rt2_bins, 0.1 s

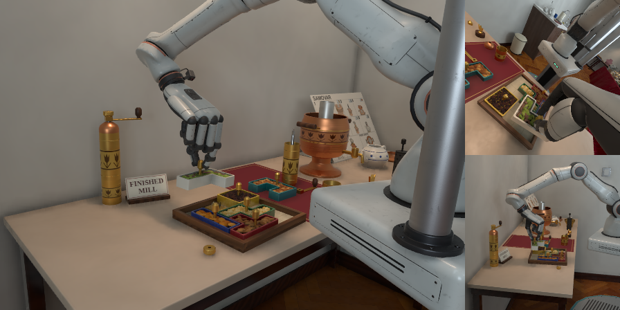R 490 305 151, 0 0 -100, -85 -53 0, 1, tips 22 52 176, 23 83 178, 10 64 89, -14 60 80, -31 59 72. Camera -392 597 407, 89 -38 -25, -38 -92 4

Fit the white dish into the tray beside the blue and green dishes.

0 128 126 118 128 128 122 255 128 128 128 128 128 128 128 128 128 128 128 128 128 128 128
